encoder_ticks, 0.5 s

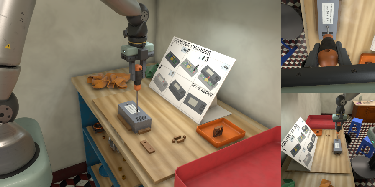R joints -21 20 -8 105 3 55 96, 506 121 1034, 0 0 -100, 99 10 0, 32. Torso joints 535. Camera 119 -633 1391, 42 79 -45, 88 -47 1
1806,2273,1954,3242,2086,2679,3138,32,535

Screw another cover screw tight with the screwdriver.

1909,2276,2083,3235,2035,2680,2477,22,535
